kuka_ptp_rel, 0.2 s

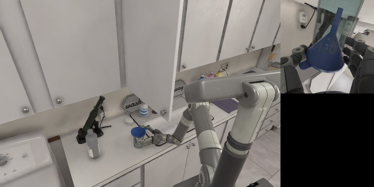R joints 25 68 11 102 -51 -93 -65, 686 99 128, 56 83 0, -81 55 -19, 99, tips 0 -67 176, 30 56 178, 0 55 178, -30 59 178. Torso joints 920. Camera -237 467 1096, 79 -32 -52, -38 -92 -1

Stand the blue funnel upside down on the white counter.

PTP_REL {A1 0.31, A2 -3.47, A3 0.42, A4 2.31, A5 0.00, A6 0.55, A7 0.88}
GRIP(98.0)
